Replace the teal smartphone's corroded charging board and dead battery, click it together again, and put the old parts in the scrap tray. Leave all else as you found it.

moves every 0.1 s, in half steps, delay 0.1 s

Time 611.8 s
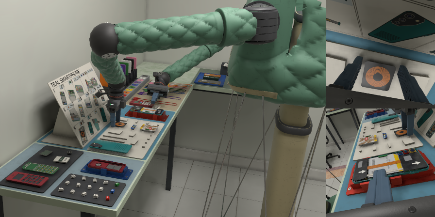C520 R499667743479534408402499522000e607590851 L456680689500600500522500598064e461560580

hold
hold
hold
hold
hold
L501490498
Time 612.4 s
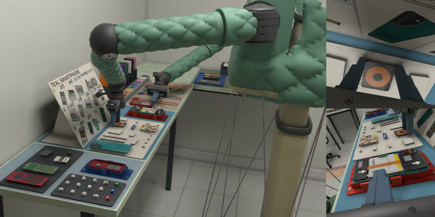C520 R499667743479534408402499522000e607590851 L456680689501600500522500598053e461560580

L504480501501500502490e497492511
L512468511e495486518
L522462527e492486531
L539466547
L552474566
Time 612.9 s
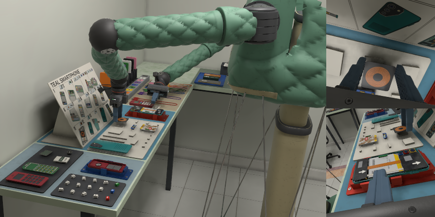C520 R499667743479534408402499522000e607590851 L459674693500600500522500598053e460556582

L560486576e490512582
L563492580499502498500
L565494581
R503496497 L565494581e499522590
L565494579e501520591
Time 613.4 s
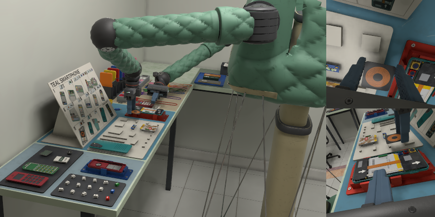C520 R499668743479534408402499522000e607590851 L474671714501600500522500597053e458558600

L559496575e504520586
L551500562e507522573
L539500549e507518560
L525504530
L515506515
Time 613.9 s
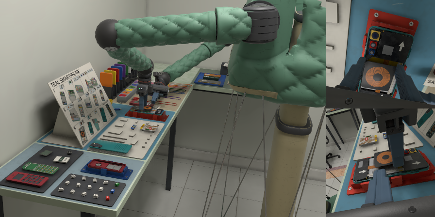C520 R499667743479534408402499522000e607590851 L487671731500600500523500597053e459561619

L507502504
hold
hold
R500498492 L504502499
R497500482 L504506499500502500500
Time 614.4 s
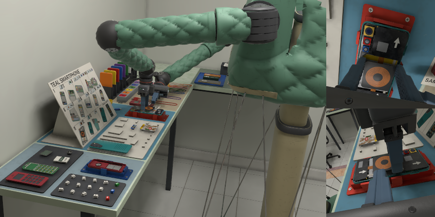C520 R499667743479534408402499522000e607590851 L488672732501600500522500597053e459563622

R494502466 L501506498
R492502452499502498500 L499502498
R491504446 L501500498
R492508452
R494510466 L501498498
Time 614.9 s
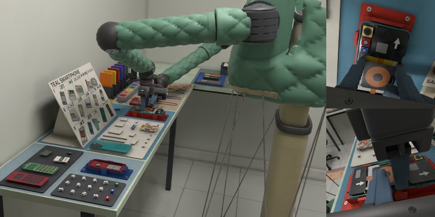C520 R497669733479534408403500522000e602594849 L489674733501600500523500597053e459564622

R497510484
R503510495
R505510496
R506512498
R506518498 L501498498
